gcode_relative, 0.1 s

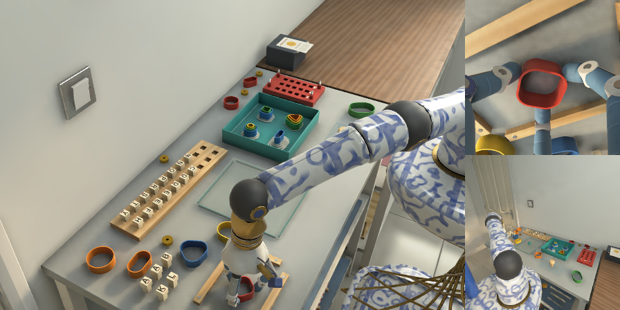R 392 565 19, 2 3 -100, 81 59 3, 46, tips 0 -32 147, 26 16 147, -27 16 147. Base. Camera 129 1099 864, 37 -68 -64, -87 -49 2

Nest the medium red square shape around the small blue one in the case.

G91 G1 X0.4 Y-0.7 Z1.8 A0.0 B0.0 C0.0 S31.2
